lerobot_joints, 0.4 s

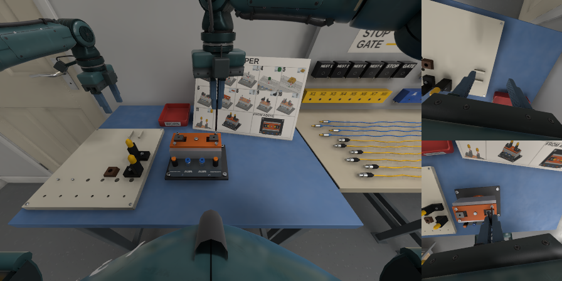R joints 123 12 -103 78 -55 93 54, 453 -15 1061, -5 0 -100, 15 -99 0, 4. L joints 114 39 -116 56 110 -91 -77, 582 359 989, 1 0 -100, 100 0 1, 69. Torso joints 312. Base. Head 0 43. Camera 112 0 1245, 73 0 -68, 0 -100 0
{"right_j1.pos": 122.7, "right_j2.pos": 11.7, "right_j3.pos": -103.1, "right_j4.pos": 77.7, "right_j5.pos": -55.2, "right_j6.pos": 93.2, "right_j7.pos": 54.0, "right_grip.pos": 4, "left_j1.pos": 113.8, "left_j2.pos": 39.0, "left_j3.pos": -115.9, "left_j4.pos": 56.3, "left_j5.pos": 110.5, "left_j6.pos": -91.4, "left_j7.pos": -76.7, "left_grip.pos": 62, "t1.pos": 311.8, "forward.pos": 0.0, "left.pos": 0.0, "turn_left.pos": 0.0, "pan.pos": 0.1, "tilt.pos": 43.0}

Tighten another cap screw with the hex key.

{"right_j1.pos": 118.4, "right_j2.pos": 11.0, "right_j3.pos": -96.1, "right_j4.pos": 78.3, "right_j5.pos": -62.6, "right_j6.pos": 98.2, "right_j7.pos": 7.0, "right_grip.pos": 0, "left_j1.pos": 113.8, "left_j2.pos": 39.0, "left_j3.pos": -115.9, "left_j4.pos": 56.4, "left_j5.pos": 110.5, "left_j6.pos": -91.4, "left_j7.pos": -76.7, "left_grip.pos": 62, "t1.pos": 311.9, "forward.pos": -0.1, "left.pos": 0.0, "turn_left.pos": 0.0, "pan.pos": 0.1, "tilt.pos": 43.0}
